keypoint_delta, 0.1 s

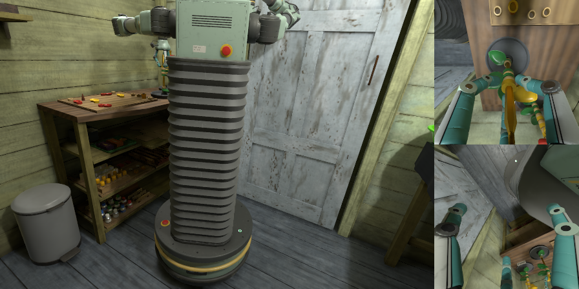R 136 -54 1229, 0 100 0, -100 0 8, 142, tips 0 -82 147, 71 41 147, -71 41 147. L -344 109 1541, 0 100 0, -100 0 1, 34, tips 0 26 147, 18 -11 146, -24 -14 146. Base. Camera 1117, 2 39 92, 100 -6 0

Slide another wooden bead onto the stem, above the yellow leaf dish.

R500500500i500500500 L500500500494500501506500501t500502500i505497500m500500500 B500500500
